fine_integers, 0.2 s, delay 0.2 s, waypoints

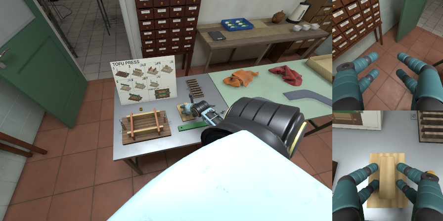R 382 -493 57, 54 -28 -79, -45 -89 0, 32, tips 19 -24 131, 19 24 131, -19 25 131, -19 -25 131. L 490 450 399, 78 11 -62, 14 -99 0, 34, tips 19 25 131, 19 -25 131, -19 -25 131, -19 25 131. Base. Head -42 55. Camera 105 -48 757, 42 -38 -82, -67 -74 0
38214,-49331,5727,27574,-6584,9408,3237,1858,-2441,13069,1857,2416,13065,-1857,2498,13076,-1857,-2454,13099,48986,44953,39924,-27636,-1984,-13493,3386,1858,2499,13127,1857,-2508,13119,-1857,-2507,13119,-1857,2506,13118,0,0,0,-7374,9647

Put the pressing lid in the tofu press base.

38202,-49331,5817,27566,-6596,9416,2282,1858,-1868,13068,1857,1899,13064,-1857,1956,13075,-1857,-1772,13099,49022,45000,39898,-27649,-1842,-13543,3356,1858,2454,13130,1857,-2552,13144,-1857,-2551,13144,-1857,2551,13143,1,42,8,-7357,9646
